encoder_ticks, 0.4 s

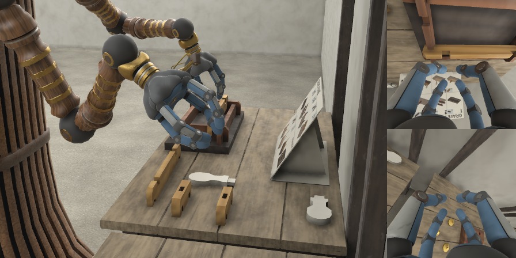R joints -52 23 77 135 -5 -85 66, 680 -398 1122, 80 -21 -57, -24 -97 1, 40, tips 0 -30 179, 30 0 179, 0 30 178, -30 0 178. L joints 97 64 -108 133 39 -81 -3, 534 437 974, 41 10 -91, -69 69 -23, 39, tips 0 29 178, 29 0 178, -1 -29 178, -29 0 179. Torso joints 446. Base. Camera 883 -1448 1500, -21 92 -33, 97 22 0
1455,2308,2921,3579,1987,1080,2804,40,0,-30,179,30,0,179,0,30,178,-30,0,178,3151,2771,819,3561,2490,1130,2014,39,0,29,178,29,0,178,-1,-29,178,-29,0,179,446,0,0,2048

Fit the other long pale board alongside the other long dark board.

1455,2308,2921,3578,1986,1081,2804,40,0,-29,178,29,1,178,0,29,178,-29,0,178,3141,2749,668,3645,2203,1215,2214,39,0,29,178,30,0,178,0,-29,179,-29,-1,178,445,0,0,2048
